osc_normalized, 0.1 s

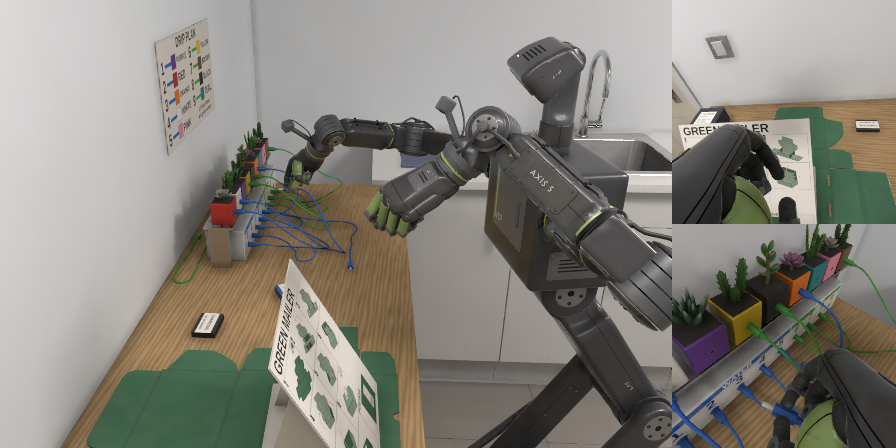R 544 -424 141, 40 20 -89, 18 -97 -14, 1, tips 18 35 106, 19 57 108, 7 45 63, -10 43 56, -22 42 51. L 393 247 336, 11 -41 -90, -96 -27 0, 9, tips 17 -30 107, 18 -64 108, 6 -43 74, -10 -40 66, -21 -39 60. Base. Camera 586 1163 764, -10 -91 -41, -99 11 -1

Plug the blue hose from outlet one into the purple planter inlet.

[0.092, -0.028, -0.020, 0.025, 0.007, -0.075, 1.00, 0.000, 0.000, 0.000, 0.000, -0.003, -0.007, 0.000, 0.000, 0.000, 0.000, 0.000, 0.000, 0.000, 0.000, 0.000, 0.000, 0.000, 0.000, 0.000, 0.000, 0.000, 0.82, 0.000, 0.000, 0.000, 0.000, 0.000, 0.000, 0.000, 0.000, 0.000, 0.000, 0.000, 0.000, 0.000, 0.000, 0.000, 0.000, 0.000, 0.000]
